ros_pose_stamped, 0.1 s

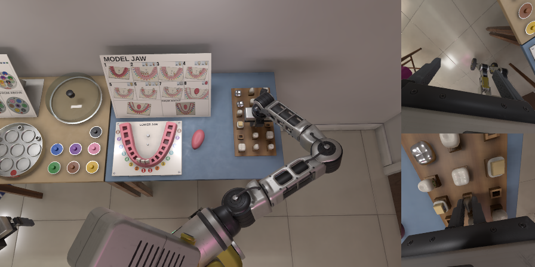R 275 -538 40, 0 0 -100, -60 -80 0, 16. L 414 375 259, 0 0 -100, 0 -100 0, 110. Base. Camera 60 -99 1207, 26 -19 -95, -61 -79 -1
right_pose: {position: {x: 0.2751, y: -0.5379, z: 0.0403}, orientation: {x: -0.949, y: 0.317, z: 0.001, w: 0.002}}
right_gripper: {position: 0.0163}
left_pose: {position: {x: 0.4136, y: 0.3752, z: 0.2590}, orientation: {x: 1.000, y: 0.000, z: 0.000, w: 0.000}}
left_gripper: {position: 0.1100}
base: {forward: 0.0000, left: 0.0000, turn_left: 0.000}

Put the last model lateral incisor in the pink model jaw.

right_pose: {position: {x: 0.2770, y: -0.5336, z: 0.0683}, orientation: {x: -0.947, y: 0.321, z: 0.000, w: 0.002}}
right_gripper: {position: 0.0003}
left_pose: {position: {x: 0.4136, y: 0.3752, z: 0.2591}, orientation: {x: 1.000, y: 0.000, z: 0.000, w: 0.000}}
base: {forward: -0.0002, left: 0.0000, turn_left: 0.000}
